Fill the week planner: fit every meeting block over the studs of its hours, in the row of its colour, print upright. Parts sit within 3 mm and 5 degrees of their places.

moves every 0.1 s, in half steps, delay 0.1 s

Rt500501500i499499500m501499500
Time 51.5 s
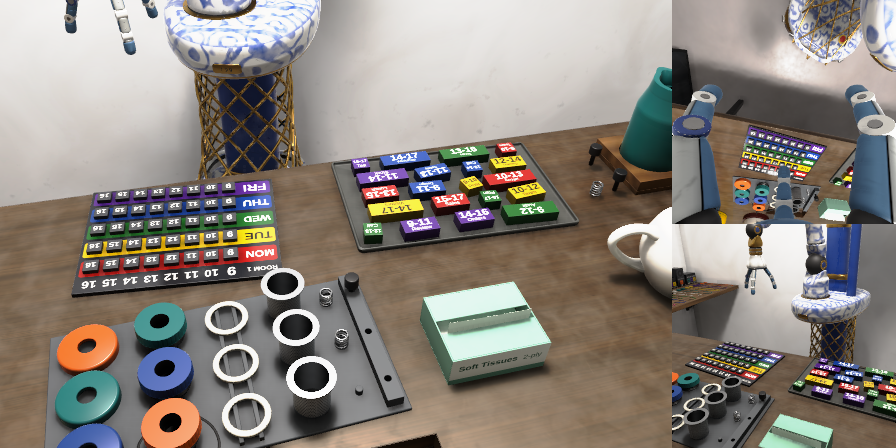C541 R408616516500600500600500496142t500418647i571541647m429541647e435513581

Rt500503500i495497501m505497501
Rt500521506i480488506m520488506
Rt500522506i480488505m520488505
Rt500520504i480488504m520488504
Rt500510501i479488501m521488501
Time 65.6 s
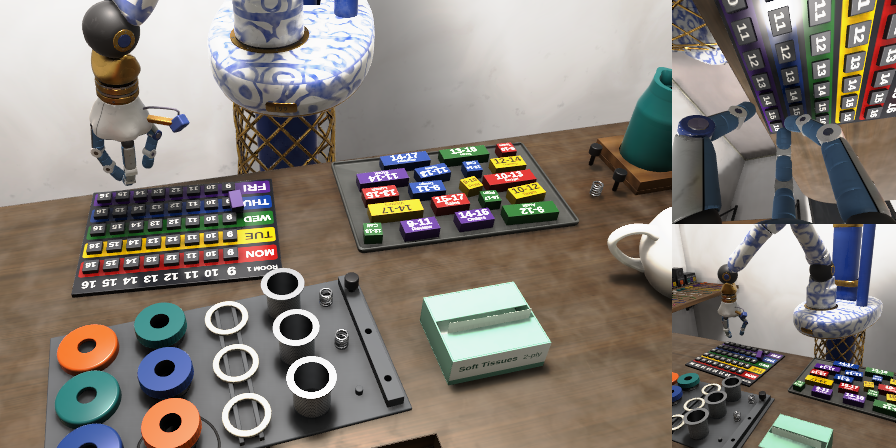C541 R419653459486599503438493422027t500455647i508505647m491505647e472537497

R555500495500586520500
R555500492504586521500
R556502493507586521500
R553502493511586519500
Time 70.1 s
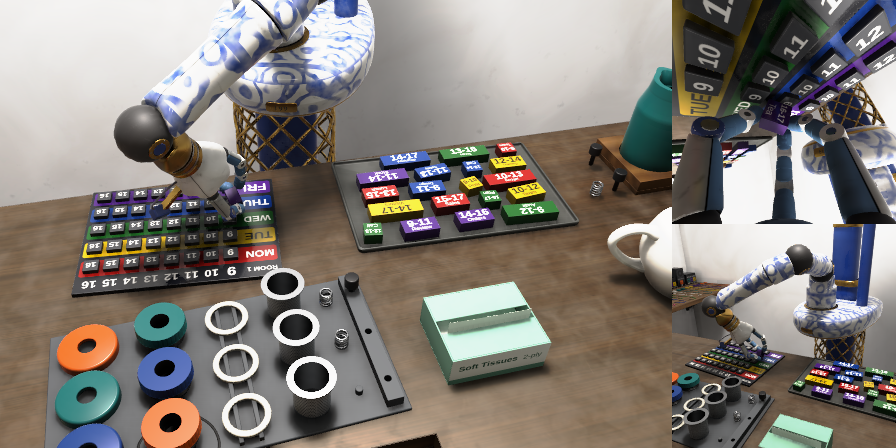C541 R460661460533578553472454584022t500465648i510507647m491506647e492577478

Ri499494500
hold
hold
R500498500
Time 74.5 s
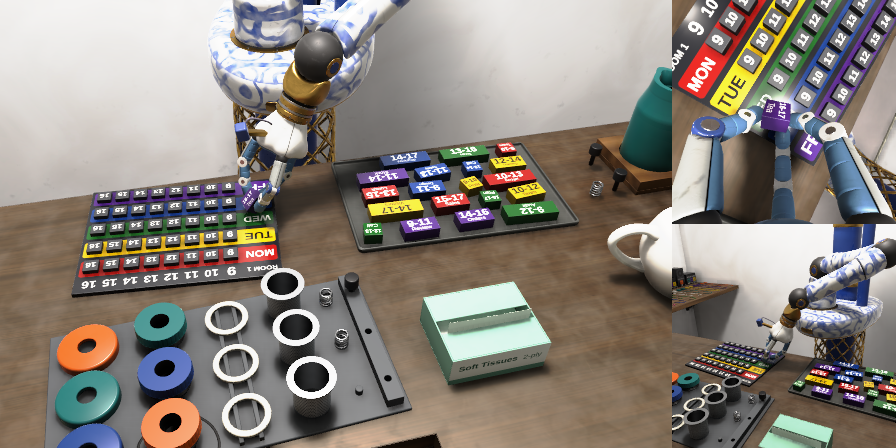C541 R470665462460589480478512597022t500465648i512506648m492503645e546575528

R507504498498500529500i494495497m499502501
R506504499498500522500
R503504500499500514500
R500504500
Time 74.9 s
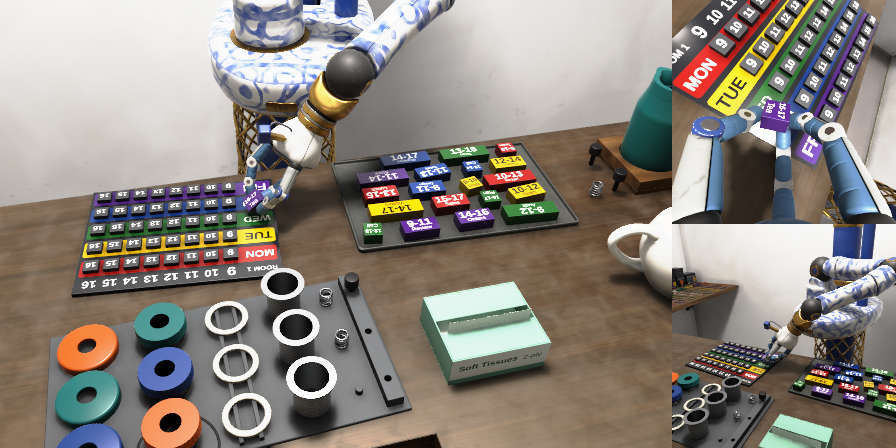C541 R471665461442579479476508597021t500465648i512506648m492504646e552590538

hold
hold
hold
R499502502494500498500
R499504502490500497500
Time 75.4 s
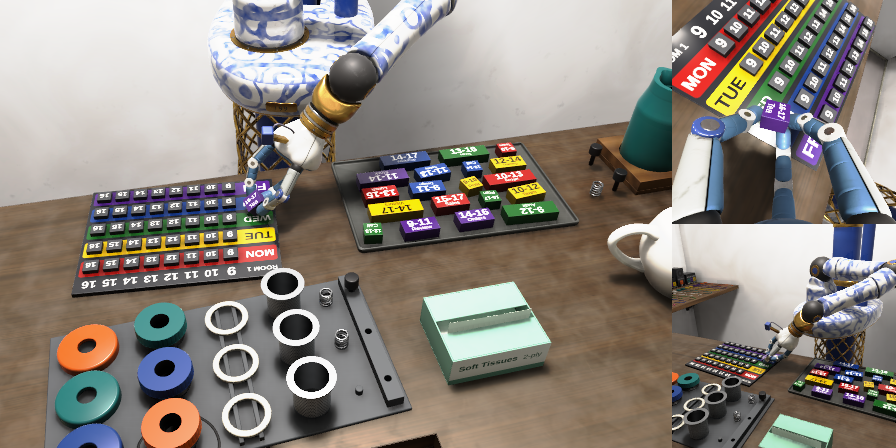C541 R471666461440577479475507597021t500465648i511506648m492504646e552593539

R500504503488500496500
R499504504488500496500e503498515
R498502503491500498500
R499502502496500499500i497499498m499503501
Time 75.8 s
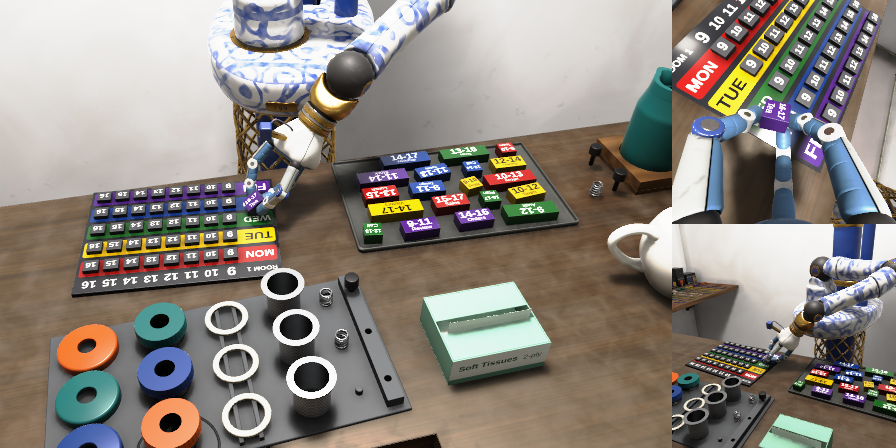C541 R471667462442577472476516596021t500465648i511505648m492503646e553592541

Ri496500498m498505502
Ri495499498m498506502
Ri495497497m498507502
Ri495495497
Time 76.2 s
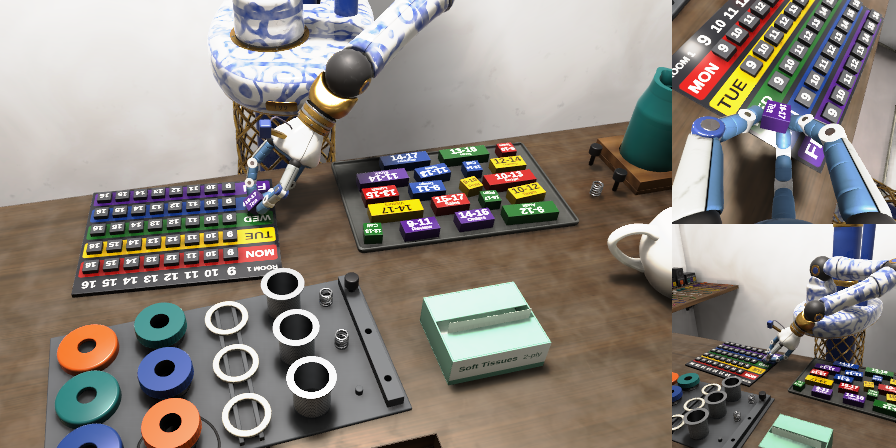C541 R471667462443576471476518595020t500466648i509507647m492504646e553592542

Ri495494497m497507503
hold
Rt500493500i500497500m499501501
Rt500490501i501496499m498501501
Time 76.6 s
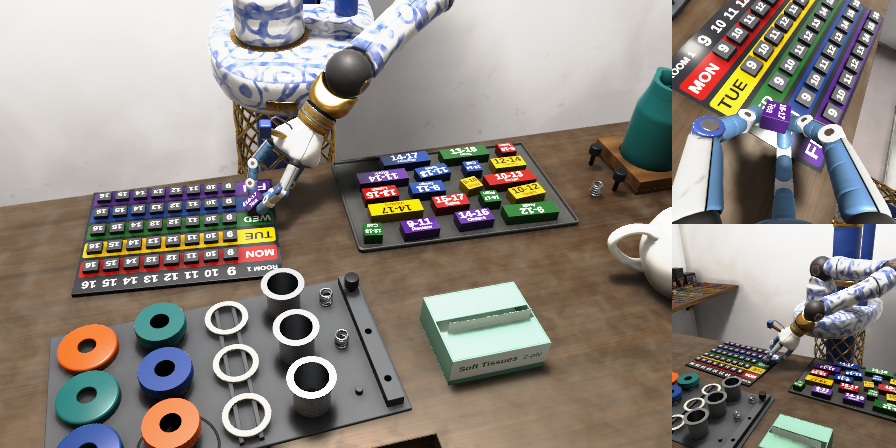C541 R471667462443576471476518595020t500466648i508507647m492504646e553592542

Rt500489501i501496499m497502501
Rt500489501i500498499m496503501
Rt500492499i500501500m496504501
Rt500494499i500502501m496505502
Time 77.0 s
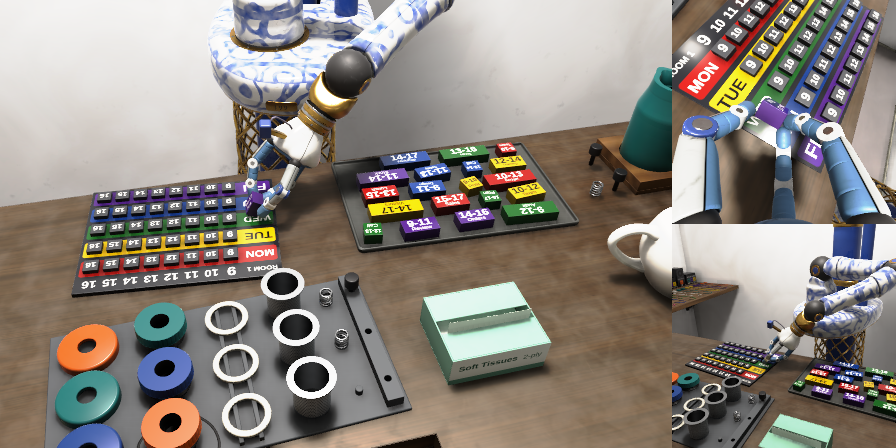C541 R471667462443576471476518595027t500453649i509502646m493503646e553592542

Rm496506503
Rm496507503
hold
Ri499501500m496507503
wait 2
R496502505m495508503
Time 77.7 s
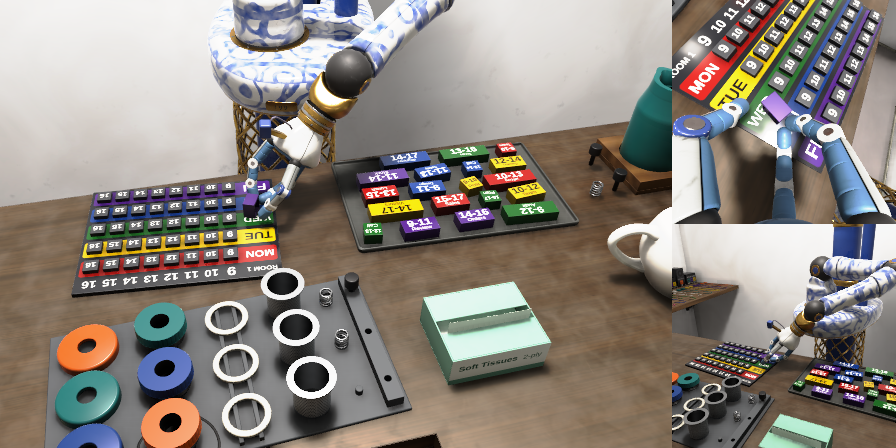C541 R471667462443576471476518595032t500447648i508505647m492505646e553592542

R494500508
R494500511m493508504
R495500514m493506504
R494500511m492504504
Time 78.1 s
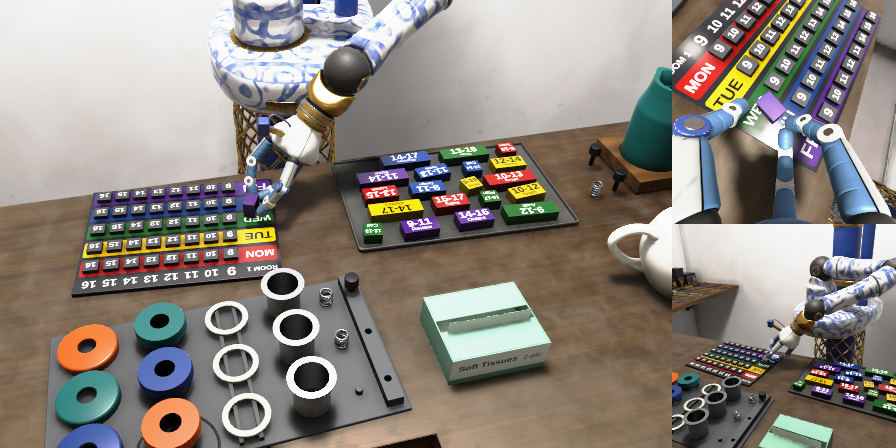C541 R470666463443576471476519595033t500447648i508505647m492507647e553591543

R495498506m493502503
R498492503m494501502
R499484502m496501501
R499478502505498494500m501499499
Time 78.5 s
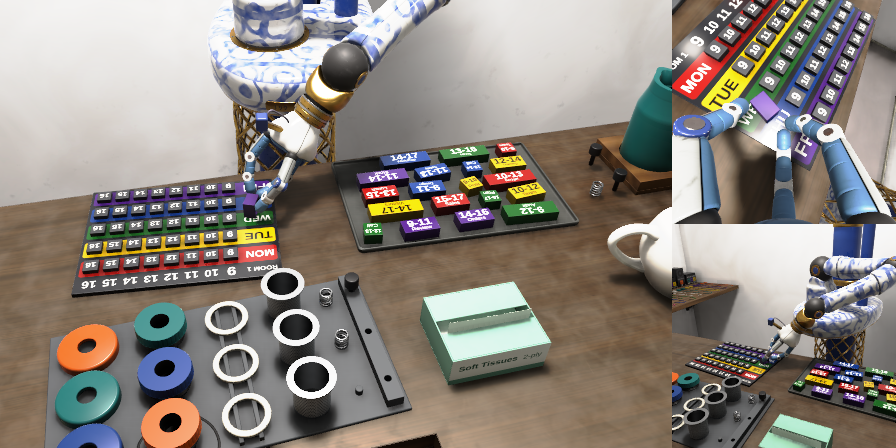C541 R470665465443576471476518595036t500447648i508505647m487507649e553590543

R497476500510494487500m504499498
R496480499515492481500t500500499m505499498
R498482499516492477500
R498488496517490475500m502499499
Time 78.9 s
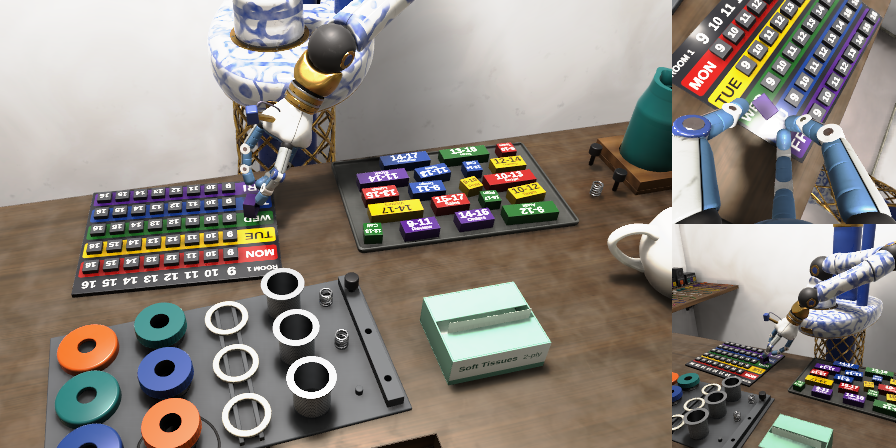C541 R470660465453585475473514595033t500447647i508505647m490506647e550578538

R496496495520490475500e461444439
R496500495520490475500
R496498495518490474500
R496500495518490474500
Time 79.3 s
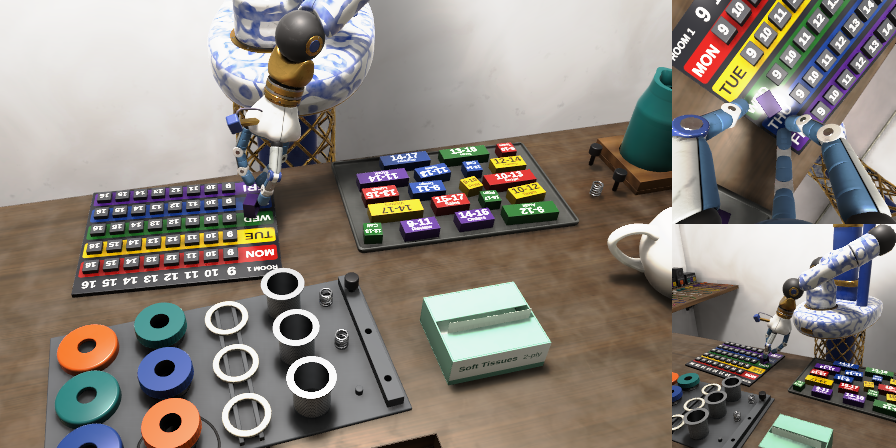C541 R470660464473595484468507594033t500447647i508505647m491505647e541564525

R498502493517490475500
R498500493516490477500
R496498495514492478500
R496500495511494483500
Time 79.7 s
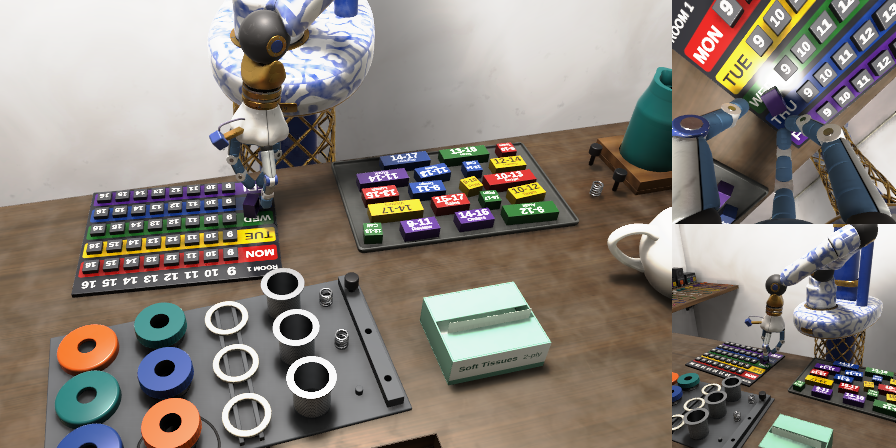C541 R470660463492600494461502592032t500447647i508505647m491505647e530557513

R498500496509496489500
R500500500506498492500
R500500500
hold
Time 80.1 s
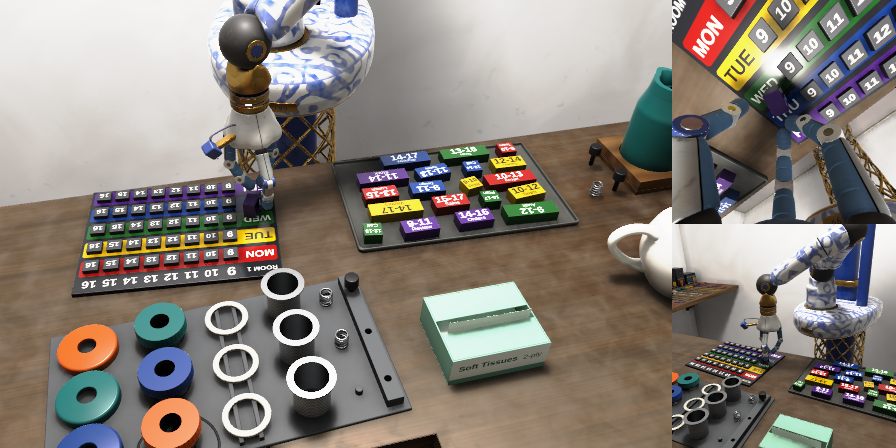C541 R470660462500600500459500591032t500447647i508505647m491505647e524555507

hold
hold
R497498500501504496500
R497496500502508491500
R497496498502514484500
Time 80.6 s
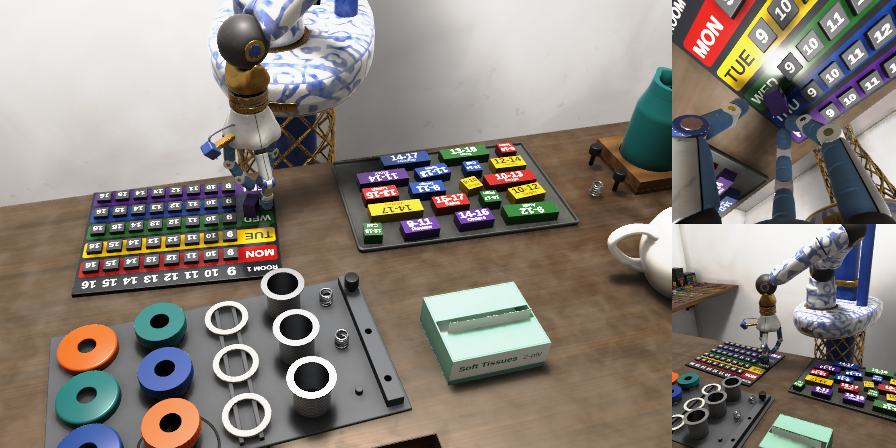C541 R469660462501600500460501592032t500447647i508505647m491505647e523555506

R497496498503518477500e463494469
R494496498505520474500
R493496499505522474500
R494496498504522475500
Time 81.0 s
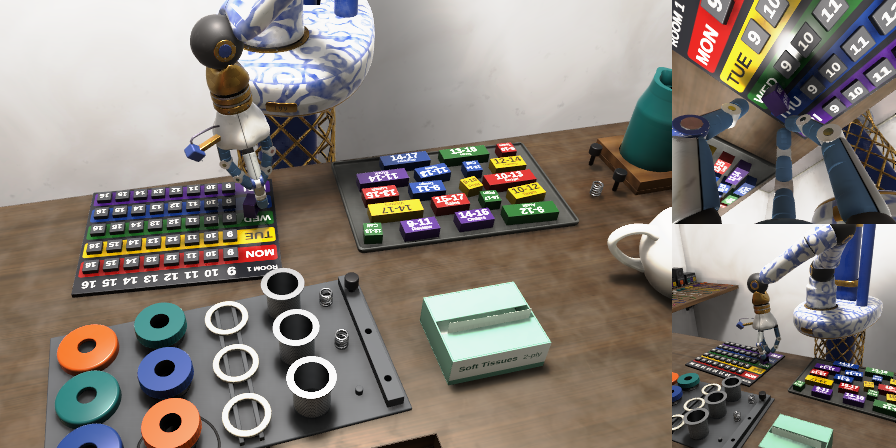C541 R469659462517599501472504596032t500447647i508505647m491505647e515554500

R494498498502522474500
R494500498504524472500
R494500498505524474500
R493500499505522474500
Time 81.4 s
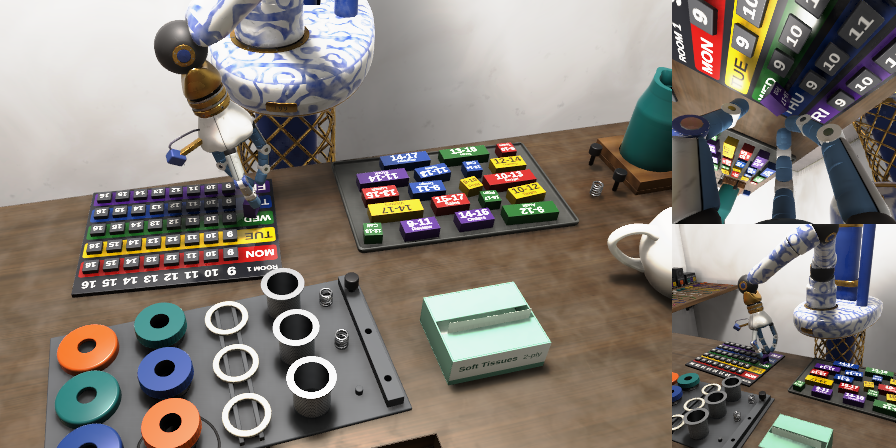C541 R468658461537593499491505599032t500447647i508505647m491505647e504553493

R494502501505522474500
R496502499504520475500e458514475
R496502499502518478500
R496502499501516483500
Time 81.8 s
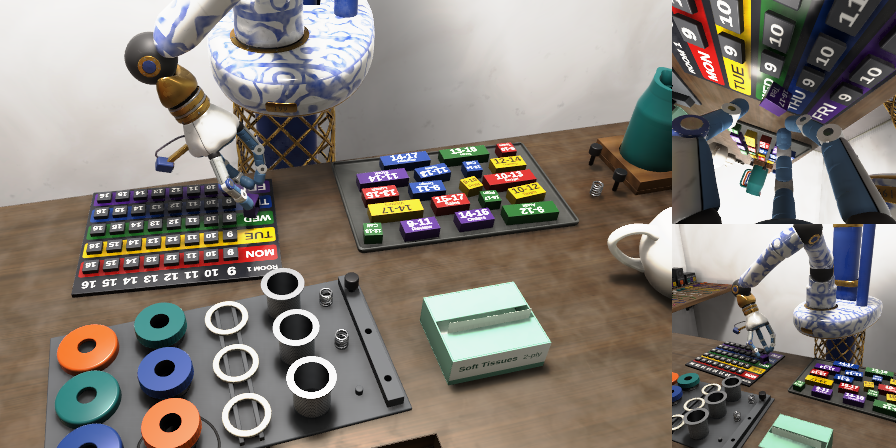C541 R468658461553584494508502600032t500447647i508505647m491505647e494555487

R497502500503510487500
R500502500503506492500
R500500500
hold
